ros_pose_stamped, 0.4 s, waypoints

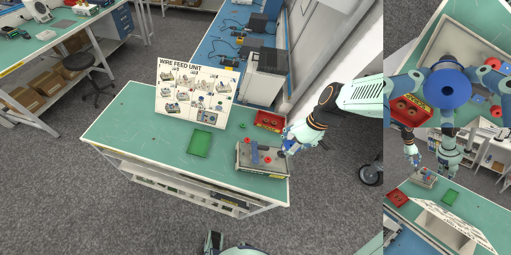R 429 -42 995, 0 0 -100, -14 99 0, 42, tips 0 -29 146, 26 15 146, -24 14 146. Base. Camera 41 232 1525, 55 18 -82, 31 -95 0
pose: {position: {x: 0.4289, y: -0.0424, z: 0.9946}, orientation: {x: -0.071, y: 0.997, z: -0.001, w: 0.002}}
gripper: {position: 0.0418}
thumb: {thumb_x: 0.0000, thumb_y: -0.0293, thumb_z: 0.1463}
index: {index_x: 0.0258, index_y: 0.0150, index_z: 0.1463}
middle: {middle_x: -0.0240, middle_y: 0.0138, middle_z: 0.1463}
base: {forward: 0.0000, left: 0.0000, turn_left: 0.000}

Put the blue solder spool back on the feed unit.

pose: {position: {x: 0.4290, y: -0.0416, z: 0.9878}, orientation: {x: -0.071, y: 0.997, z: -0.001, w: 0.002}}
gripper: {position: 0.0272}
thumb: {thumb_x: 0.0000, thumb_y: -0.0158, thumb_z: 0.1415}
index: {index_x: 0.0096, index_y: 0.0054, index_z: 0.1397}
middle: {middle_x: -0.0080, middle_y: 0.0042, middle_z: 0.1389}
